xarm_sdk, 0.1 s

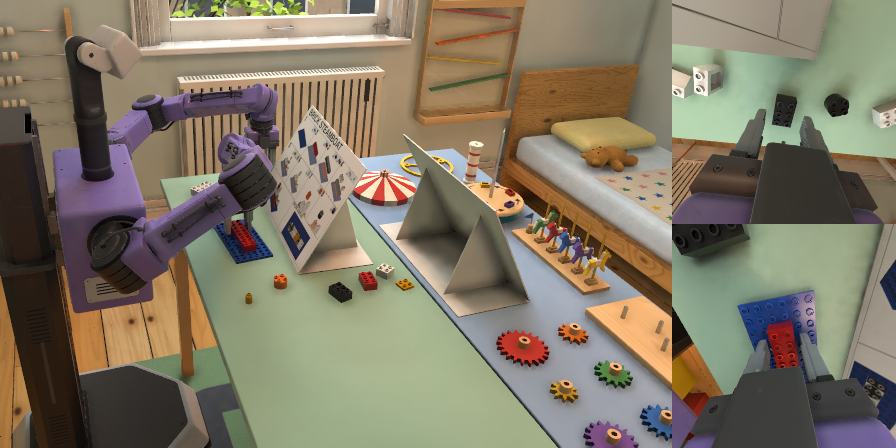R 373 46 26, 0 0 -100, 100 7 0, 44. L 518 327 49, 0 0 -100, -100 7 0, 50. Base. Camera 6 -1394 889, 35 79 -50, 93 -37 6
right.set_servo_cartesian([372.8, 45.8, 26.4, -179.9, 0.0, 94.2])
right.set_gripper_position(402)
left.set_servo_cartesian([518.2, 326.7, 49.0, -180.0, -0.1, -94.1])
left.set_gripper_position(456)
base.move(0.0, 0.0, 0.0)

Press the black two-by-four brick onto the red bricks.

right.set_servo_cartesian([372.0, 45.8, 42.3, -179.9, 0.0, 94.5])
left.set_servo_cartesian([518.1, 326.7, 48.9, -180.0, -0.1, -94.1])
base.move(0.2, 0.0, 0.0)
